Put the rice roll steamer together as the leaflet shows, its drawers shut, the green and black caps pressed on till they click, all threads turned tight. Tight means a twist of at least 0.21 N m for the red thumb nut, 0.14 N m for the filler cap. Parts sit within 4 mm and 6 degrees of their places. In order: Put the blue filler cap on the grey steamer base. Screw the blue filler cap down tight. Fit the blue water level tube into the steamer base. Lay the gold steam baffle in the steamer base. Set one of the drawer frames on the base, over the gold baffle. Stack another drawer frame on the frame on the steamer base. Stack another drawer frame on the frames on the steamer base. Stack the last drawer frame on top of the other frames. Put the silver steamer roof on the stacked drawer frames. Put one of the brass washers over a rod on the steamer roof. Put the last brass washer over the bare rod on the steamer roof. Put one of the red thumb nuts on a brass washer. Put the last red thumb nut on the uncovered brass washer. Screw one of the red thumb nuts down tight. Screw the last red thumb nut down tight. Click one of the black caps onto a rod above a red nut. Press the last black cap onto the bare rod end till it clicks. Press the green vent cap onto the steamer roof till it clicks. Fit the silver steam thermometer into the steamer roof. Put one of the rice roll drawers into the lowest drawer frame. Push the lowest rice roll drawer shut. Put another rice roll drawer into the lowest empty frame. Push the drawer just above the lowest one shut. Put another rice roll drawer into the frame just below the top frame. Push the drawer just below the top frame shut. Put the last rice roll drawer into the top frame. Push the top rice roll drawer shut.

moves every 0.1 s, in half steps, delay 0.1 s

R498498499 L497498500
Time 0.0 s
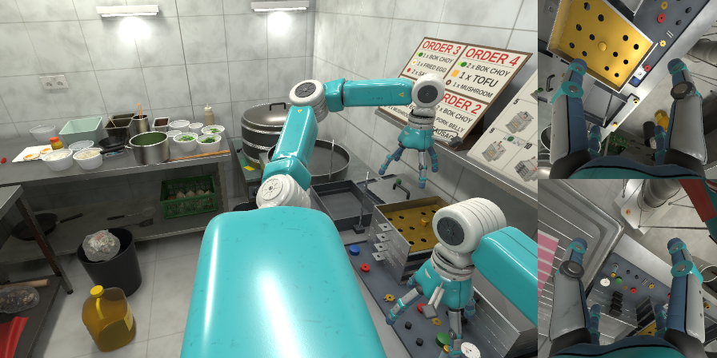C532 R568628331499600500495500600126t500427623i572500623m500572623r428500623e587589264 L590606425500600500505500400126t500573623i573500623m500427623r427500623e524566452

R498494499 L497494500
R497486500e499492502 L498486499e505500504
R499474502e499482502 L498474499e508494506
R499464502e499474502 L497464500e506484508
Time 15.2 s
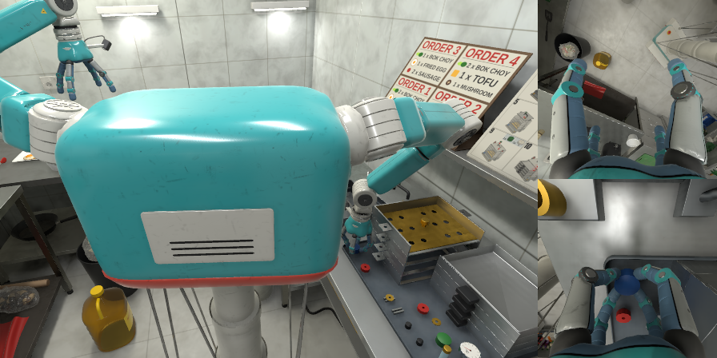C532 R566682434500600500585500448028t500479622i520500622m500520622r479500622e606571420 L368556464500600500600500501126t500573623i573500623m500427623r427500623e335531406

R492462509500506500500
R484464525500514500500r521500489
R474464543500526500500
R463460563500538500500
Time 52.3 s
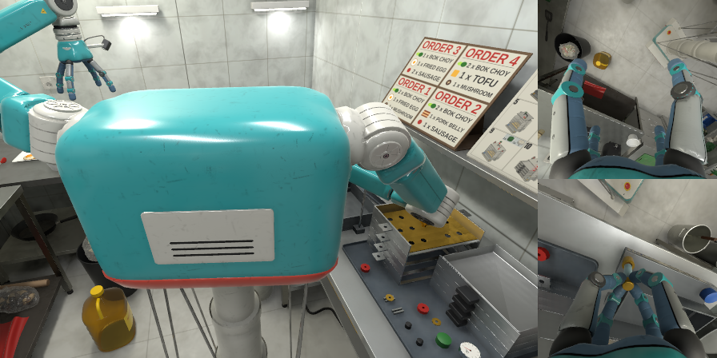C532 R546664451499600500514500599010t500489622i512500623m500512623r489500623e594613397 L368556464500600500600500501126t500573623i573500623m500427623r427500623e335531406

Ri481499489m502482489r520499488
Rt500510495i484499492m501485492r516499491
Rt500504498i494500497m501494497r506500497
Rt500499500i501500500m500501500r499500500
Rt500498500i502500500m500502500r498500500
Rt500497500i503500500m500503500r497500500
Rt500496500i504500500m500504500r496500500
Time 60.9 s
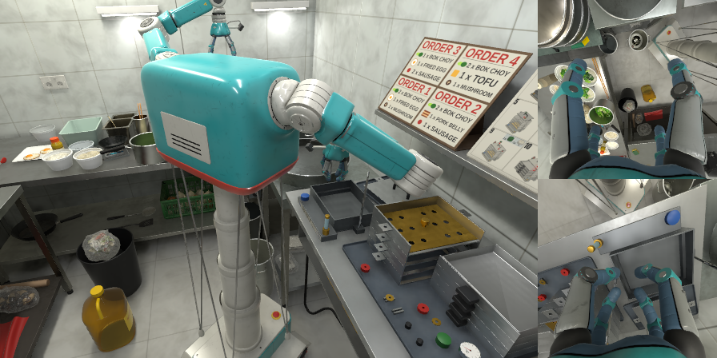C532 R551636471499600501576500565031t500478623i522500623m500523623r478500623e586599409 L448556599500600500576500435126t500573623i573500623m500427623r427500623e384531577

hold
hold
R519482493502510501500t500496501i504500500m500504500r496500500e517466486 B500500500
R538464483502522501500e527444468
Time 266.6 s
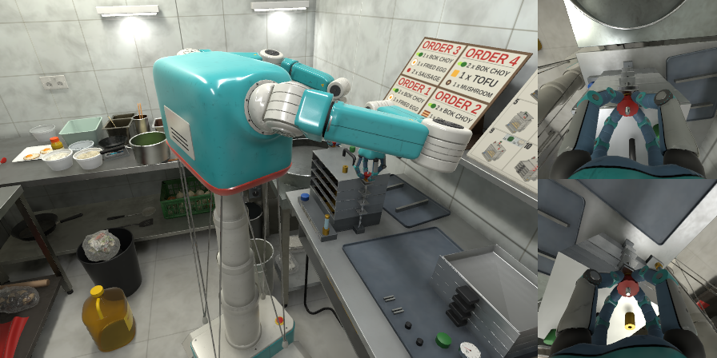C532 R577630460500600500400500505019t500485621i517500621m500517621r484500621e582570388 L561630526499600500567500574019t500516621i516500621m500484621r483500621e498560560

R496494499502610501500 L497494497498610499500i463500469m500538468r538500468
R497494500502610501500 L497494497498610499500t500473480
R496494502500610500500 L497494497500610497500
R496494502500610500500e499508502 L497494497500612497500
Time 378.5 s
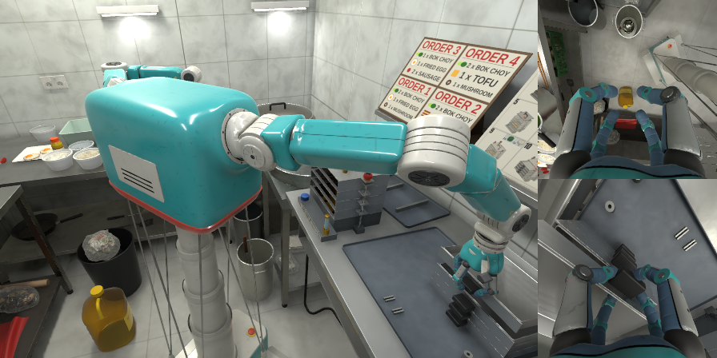C532 R615653371499600500477500597037t500474622i520500622m500524622r477500623e560556354 L422621552500600500592500462040t500526623i526500623m500473623r473500623e349566551

R448450555501504496500
R435444568501504496500
R427440577
R424438577501502496500
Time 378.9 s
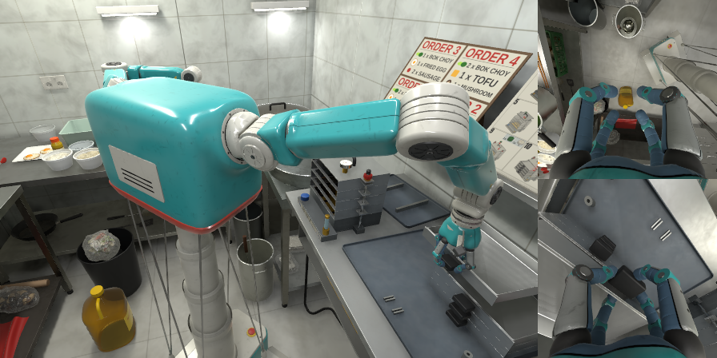C532 R604643383501600500479500598037t500474622i520500622m500524622r477500623e556543354 L422621552500600500592500462040t500526623i526500623m500473623r473500623e349566551

R423438579501504496500e474456499
R423438579501504496500
R423438579
R423442579500504497500
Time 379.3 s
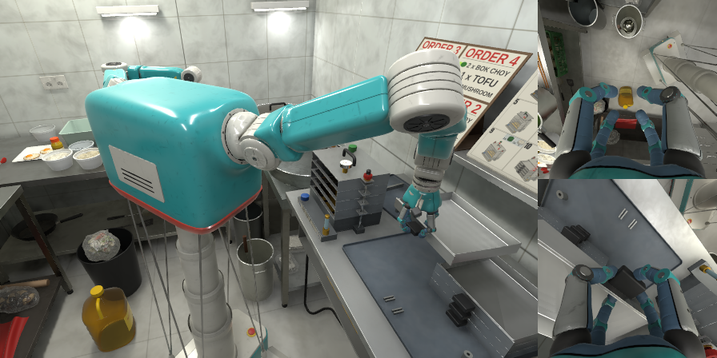C532 R587630400504600499481501598037t500474622i520500622m500524622r477500623e551533354 L422622552500600500592500462040t500526623i526500623m500473623r473500623e349566551

R422444583
R422448583500502497500
R419454586
R419460586498502499500
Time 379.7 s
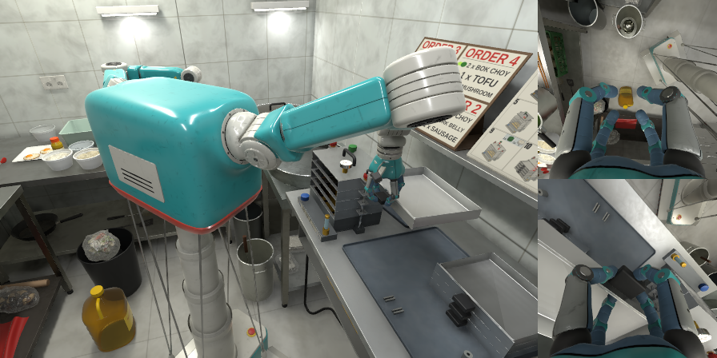C532 R570619417506600498482503598037t500474622i520500622m500524622r477500623e552534355 L422621553500600500592500462040t500526623i526500623m500473623r473500623e349566551

R419464586i461501469r543501465
R419468586497500497500
R415474585e566610642
R408478584497498497500e544556658
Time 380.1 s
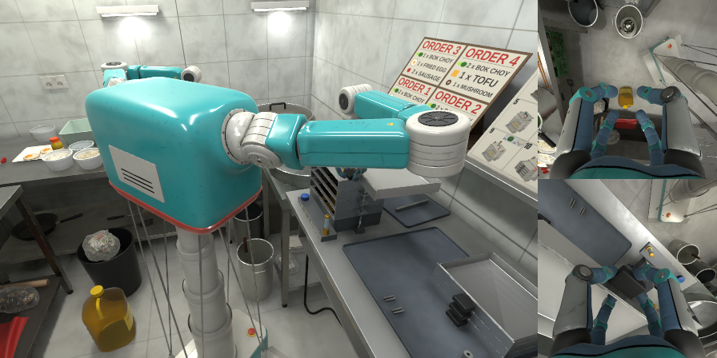C532 R552612436506600497483504598037t500474622i520500622m500524622r477500623e568562368 L422621552500600500592500462040t500526623i526500623m500473623r473500623e349566551

R402482579498498496500e525504660
R400488575498496496500
R401494571
R398500571500496497500e474450646 Le500502500
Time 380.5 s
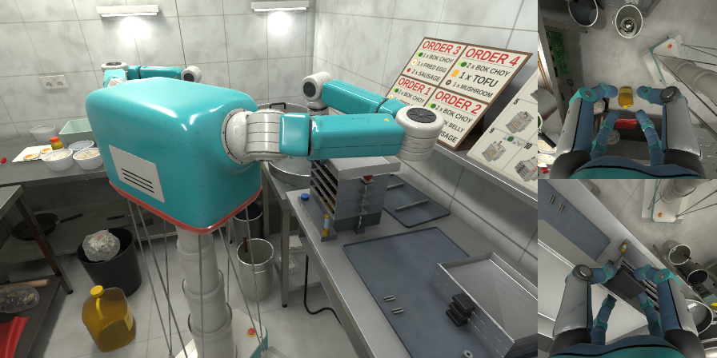C532 R532609454509599495481507598037t500474622i520500622m500524622r477500623e574569404 L422621553500600500592500462040t500526623i526500623m500473623r473500623e349566551

R399506569e462438635
R401512571500498497500e448484632
R405524572499496502500e439520621
R413534575497496503500i462501470r543501464
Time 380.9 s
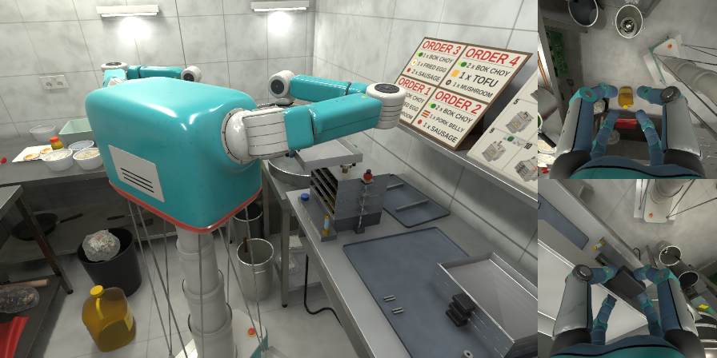C532 R508612472510599493479508597037t500474622i520500622m500524622r477500623e562565441 L422621553500600500592500462040t500526623i526500623m500473623r473500623e349566551

R422546570497496503500
R433552561500498503500
R448562540500498503500
R463568521502496504500
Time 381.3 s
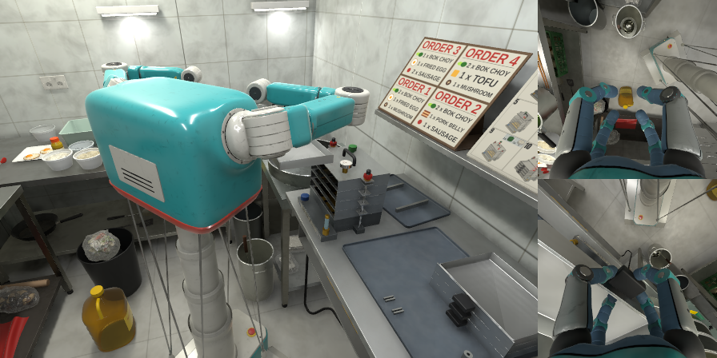C532 R493621485507599491477510597037t500474622i520500622m500524622r477500623e551571454 L422622553500600500592500462040t500526623i526500623m500473623r473500623e349566551

R474584499505496504500
R478598479506498502500
R487600460507498501500
R497596448510496501500e511572462
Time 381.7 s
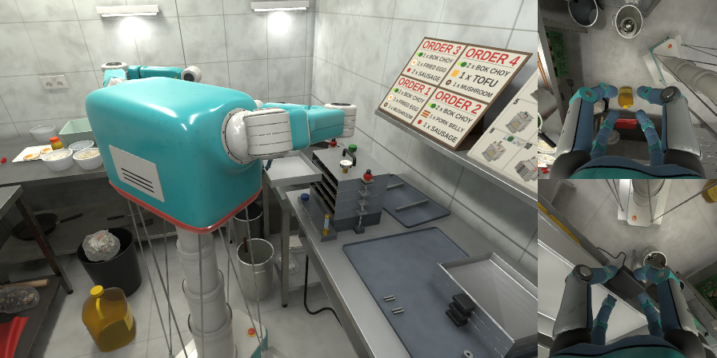C532 R486640486504600493475508596037t500474622i520500622m500524622r477500623e547583456 L422622553500600500592500462040t500526623i526500623m500473623r473500623e349566551

R506584447508496499500
R510570451508498499500
R513548463507498498500
R514532475504498498500i462501470r543501463
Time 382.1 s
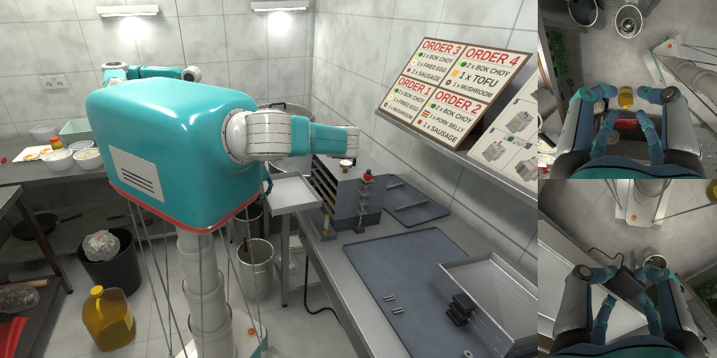C532 R487660476504600499473502596037t500474622i520500622m500524622r477500623e550596448 L422622553500600500592500462040t500526623i526500623m500473623r473500623e349566551

R519522484i462501471r543501464
R522514492503500497500
R515506494
R504498498
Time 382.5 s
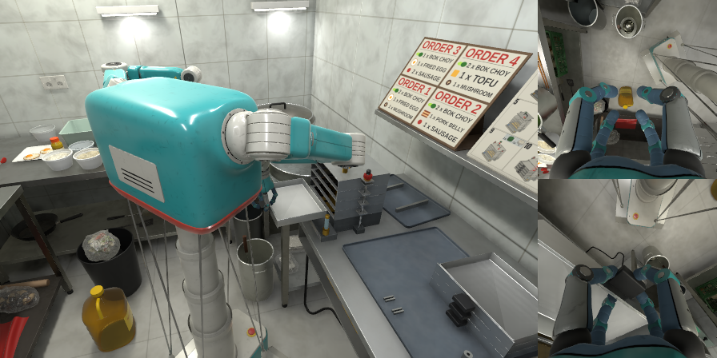C532 R491666472505600501472500596037t500474622i520500622m500524622r477500623e553599443 L422622553500600500592500462040t500526623i526500623m500473623r473500623e349566551

hold
hold
Ri462501471m500459468r543501463
R503498500
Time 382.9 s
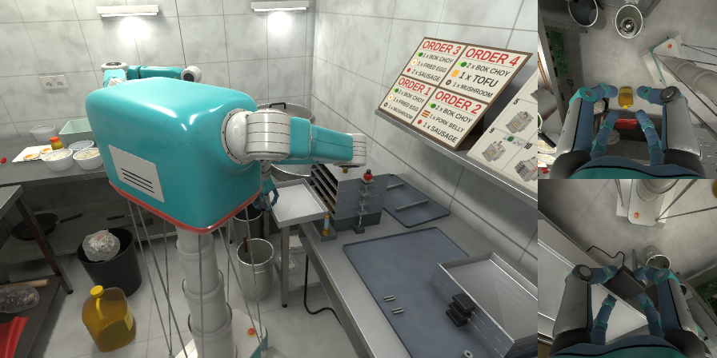C532 R492667472505600502472500596037t500474622i520500622m500524622r477500623e553599442 L422622553500600500592500462040t500526623i526500623m500473623r473500623e349566551

R507500504
R509500505i462501471r543501463
R507500504498500499500i462501471r543501463
R507500504i462501471r543501463
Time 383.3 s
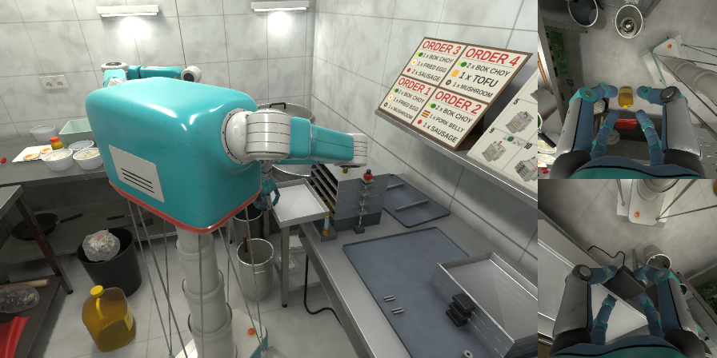C532 R493667473505600502472500596037t500474622i520500622m500524622r477500623e554598442 L422622553500600500592500462040t500526623i526500623m500473623r473500623e349566551

R509500505i462501471r543501463
R509500505500500497500i462501471r543501463
R510500503i462501472r543501463
R509498502i462501472r543501463
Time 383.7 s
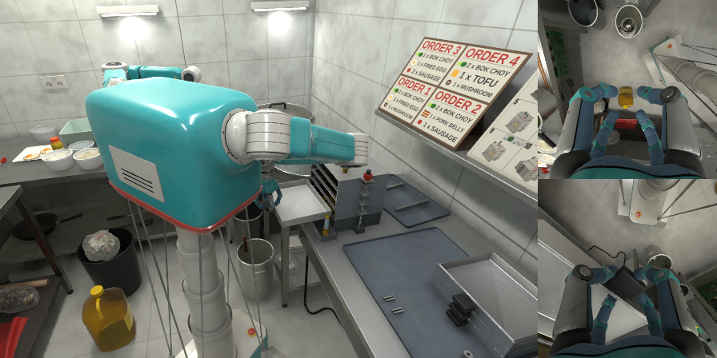C532 R495668474505600500472501596037t500474622i520500622m500524622r477500623e554598441 L422622553500600500592500462040t500526623i526500623m500473623r473500623e349566551

R510498501i462501472r543501463
R510496501i462501472r543501463
R510496498i462501472r543501463
R507496495i462502472r543501463
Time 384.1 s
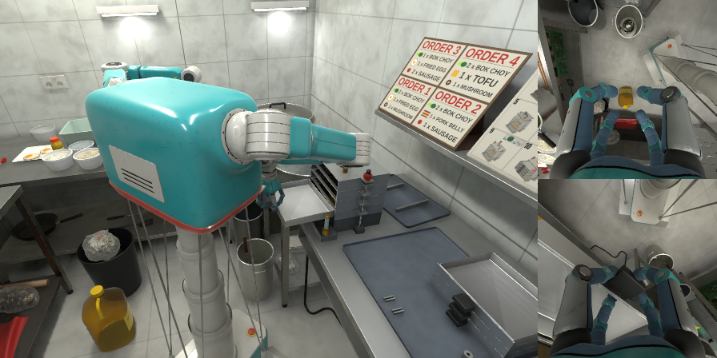C532 R498669475505600500472501596037t500474622i520500622m500524622r477500623e555597440 L422622553500600500592500462040t500526623i526500623m500473623r473500623e349566551

R505496494501502498500i462502472r543501462
R504496495i462502472r543501462
R504496498498504499500i462502472r543501462
R506496502i462502472r543501462
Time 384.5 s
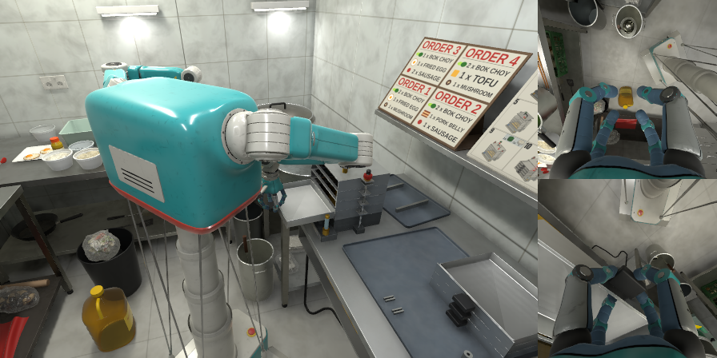C532 R499669474505600501473501596037t500474622i520500622m500524622r477500623e556597439 L422622553500600500592500462040t500526623i526500623m500473623r473500623e349566551

R506496505501504498500i462502472r543501462
R506496508i462502472r543501462
R508496506i462502472r543501462
R505496504500502497500i462502472r543501462
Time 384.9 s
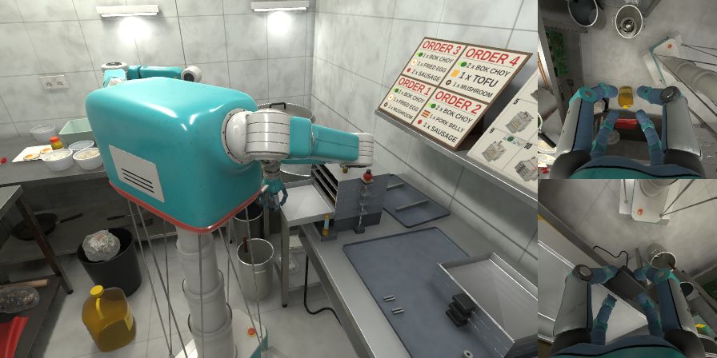C532 R501669475505600500475501597037t500474622i520500622m500524622r477500623e557597438 L422622553500600500592500462040t500526623i526500623m500473623r473500623e349566551

Ri462502472r543501462
Ri462502472r543501462
Ri462502472r543501462
Ri462502472r543501462
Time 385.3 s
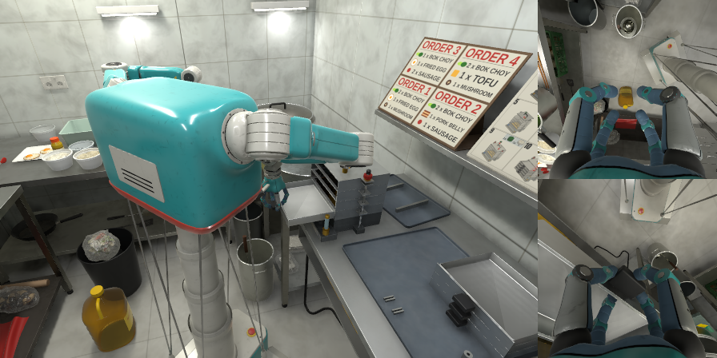C532 R501669476505600500476501597037t500474622i520500622m500524622r477500623e557596439 L422622553500600500592500462040t500526623i526500623m500473623r473500623e349566551

R516496506i462502472r543501462
R539496512i462502473r543501462
R560496516i462502473r543501462
R570496517500502500500i462502473r543502462
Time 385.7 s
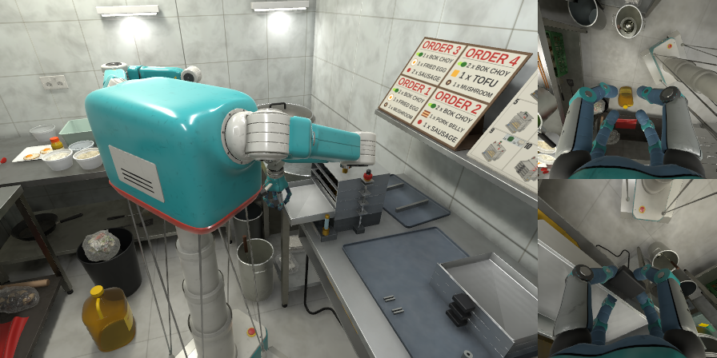C532 R505668477506600500476501597037t500474622i520500622m500524622r477500623e558595437 L422622553500600500592500462040t500526623i526500623m500473623r473500623e349566551

R575498519i462502472r543502462
R577498518501500498500i462502472r543502462
R569496514i462502473r543502462
R562496513i462502473r543502462
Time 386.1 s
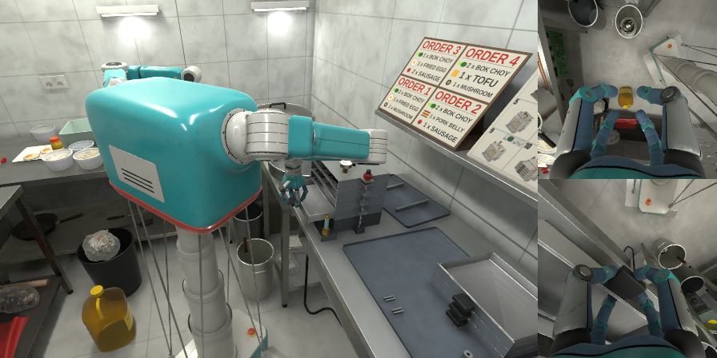C532 R521669481505600500477501597037t500474622i520500622m500524622r477500623e563591431 L422622553500600500592500462040t500526623i526500623m500473623r473500623e349566551

R539496510i462502473r543502462
R513496503i462502473r543502462
Ri462502473r543502462
Ri462502473r543502462
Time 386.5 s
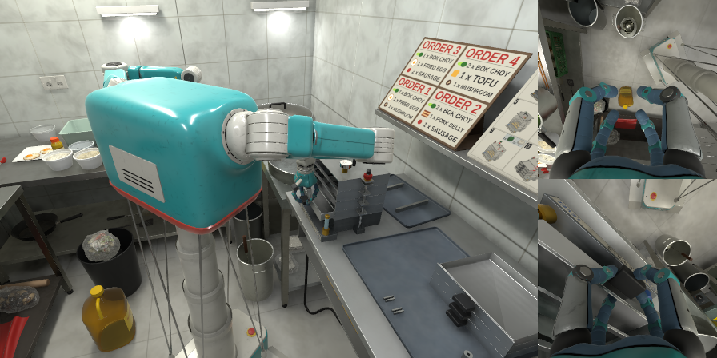C532 R530669484504600500476501597037t500474622i520500622m500524622r477500623e565589428 L422622553500600500592500462040t500526623i526500623m500473623r473500623e349566551

Ri462502473r543502462
Ri462502473r543502462
R498496499500500500500t500519491i475502487m500471485r531501481
Rt500503499i495500499m500494499r506500498
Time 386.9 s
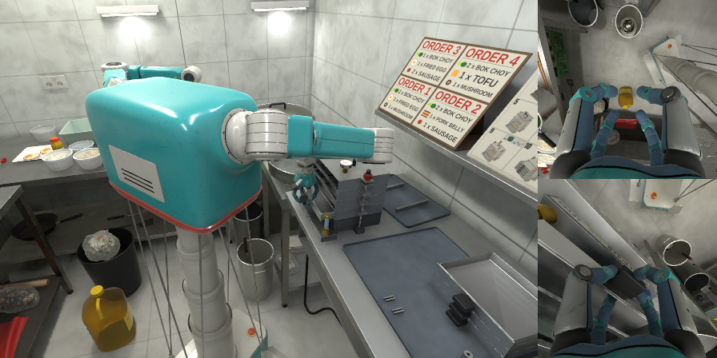C532 R530669483505600500477501597037t500474622i520500622m500524622r477500623e565589428 L422622553500600500592500462040t500526623i526500623m500473623r473500623e349566551

R498488499t500499500i501500500m500501500r499500500
R498476499t500498500i502500500m500502500r498500500
R497468497t500497499i503500499m500503499r498500499
R490464497t500494500i508500500m500506500r493500499e505476504
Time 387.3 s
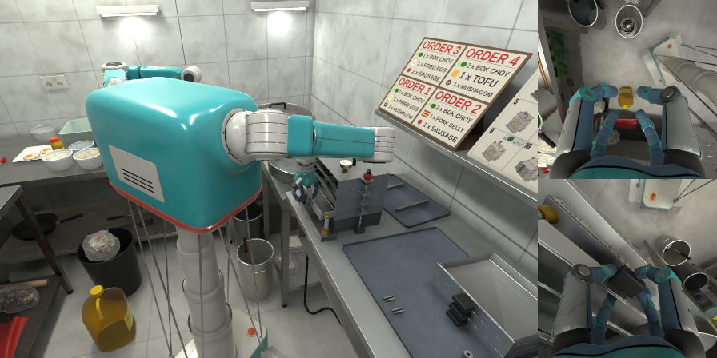C532 R530667483504600500476501597042t500471622i522500623m500527623r474500624e566588428 L422622553500600500592500462040t500526623i526500623m500473623r473500623e349566551

R475466492t500494500i512500500m500507500r491500499
R451478487t500497501r492500500
R430494483
R425504481t500500501m500502500
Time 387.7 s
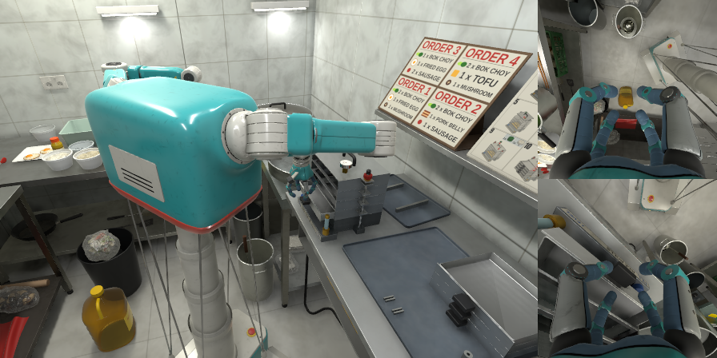C532 R524661482505600500476501597054t500465622i532500623m500533623r467500623e566585430 L422622553500600500592500462040t500526623i526500623m500473623r473500623e349566551

R433514483
R452528488
R475536495
R503534500
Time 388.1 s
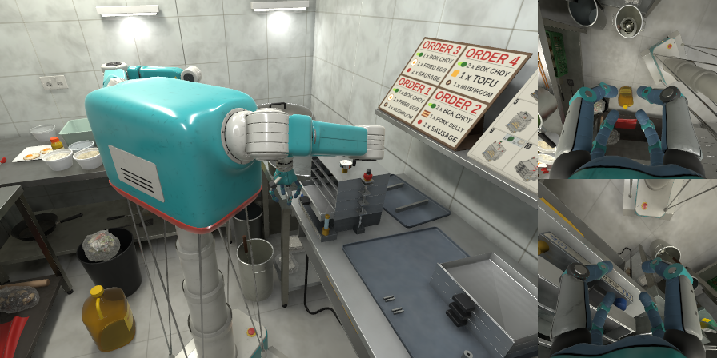C532 R511664479505600500476501597056t500465623i534500623m500534623r465500623e561591435 L422622553500600500592500462040t500526623i526500623m500473623r473500623e349566551

R527524505
R546510508
R553502511
R553498511
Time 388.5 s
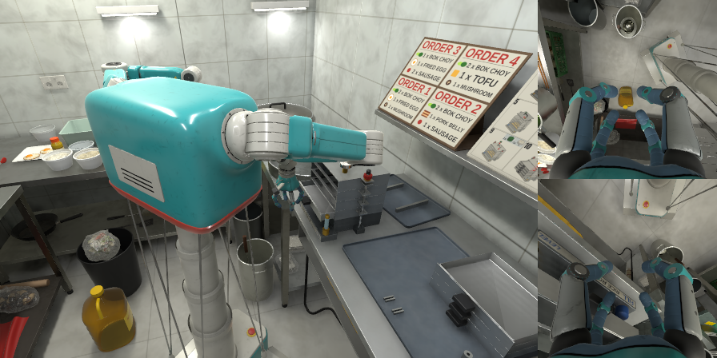C532 R515670480505600500476501597056t500465623i534500623m500534623r466500623e562593433 L422622553500600500592500462040t500526623i526500623m500473623r473500623e349566551

R546498510
R532498506
R520498504
R512498502r499500501
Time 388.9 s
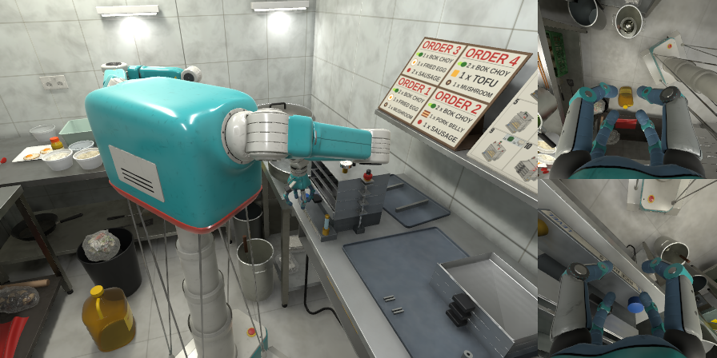C532 R525670482505600500476501597056t500465623i534500623m500534623r466500623e564590430 L422622553500600500592500462040t500526623i526500623m500473623r473500623e349566551

R509500502r497500501
R507500501r494500501
hold
Rr491500501
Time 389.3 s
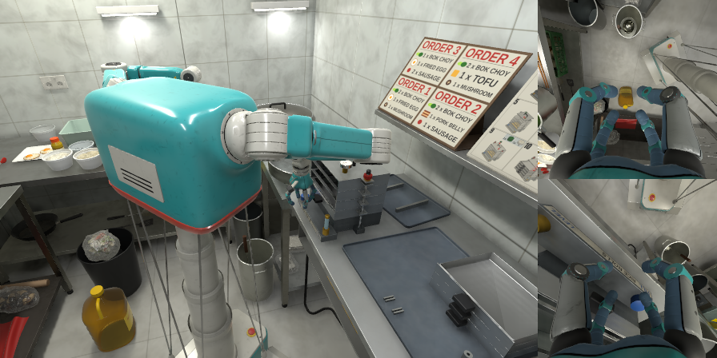C532 R526670483505600500476501597056t500465623i534500623m500534623r471500622e564590429 L422621552500600500592500462040t500526623i526500623m500473623r473500623e349566551

Rr490500502
R498498499t500499500i501500501m500501501r487500502
R485494496r486500501
R476488488m500501500r487500501e499494507
R480478478r495500500
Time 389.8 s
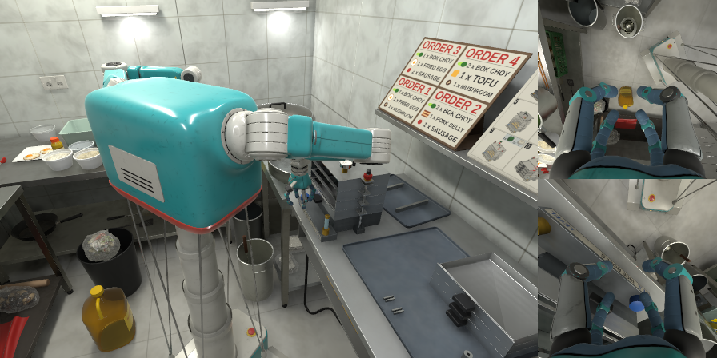C532 R525669482505600500477501597057t500465623i535500623m500535623r461500624e564590430 L422622553500600500592500462040t500526623i526500623m500473623r473500623e349566551

R491470464r503500500
R508464444500502500500r506500499
R522462424501502498500
R535458406
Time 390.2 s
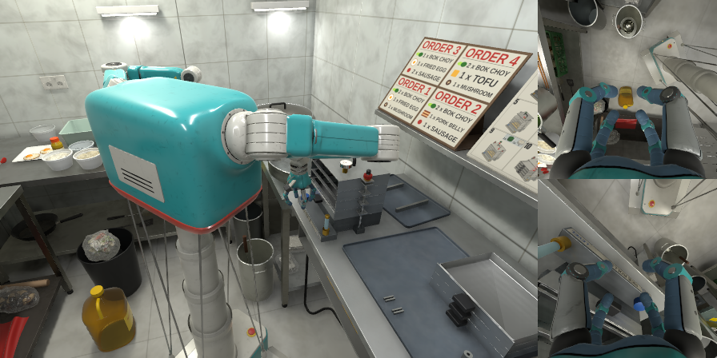C532 R524663472505600500477501597058t500464623i536500624m500535623r462500623e567586425 L422622553500600500592500462040t500526623i526500623m500473623r473500623e349566551

R547458395r502500500
R559464393502502501500
R571472392
R578480396499500502500
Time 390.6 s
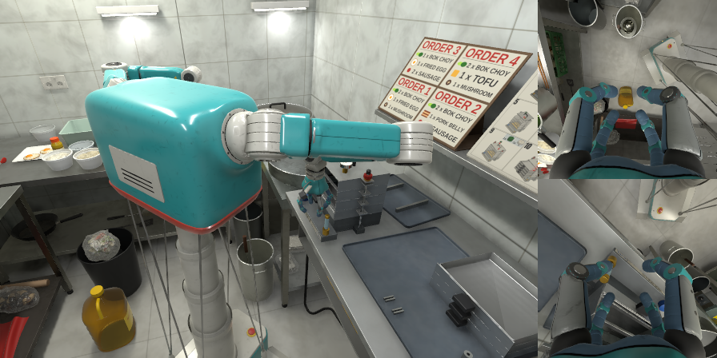C532 R536655450506600502478499598058t500464623i536500624m500536623r464500623e574575401 L422622553500600500592500462040t500526623i526500623m500473623r473500623e349566551

R584488401
R589494405499500502500
R593498406
R596500406499500502500
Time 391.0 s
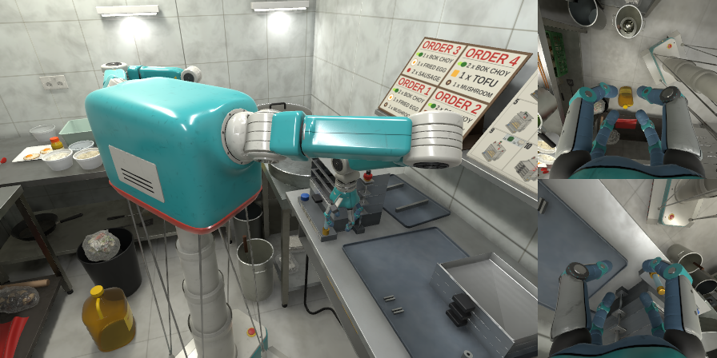C532 R555653428504600501478500598058t500464623i535500624m500536623r464500623e570561373 L422622553500600500592500462040t500526623i526500623m500473623r473500623e349566551

R597502407
R595502410499500502500
R597502407
R594502407499498502500
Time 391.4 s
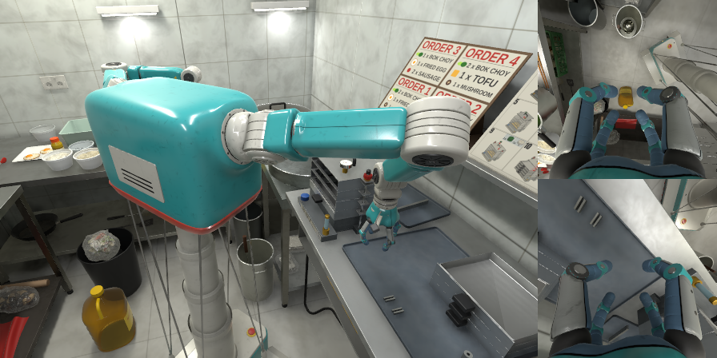C532 R576654408503600501478500598058t500464623i535500624m500536623r464500623e562551359 L422622553500600500592500462040t500526623i526500623m500473623r473500623e349566551

R596502406
R596504406499498502500
R593504409
R588504415499498502500
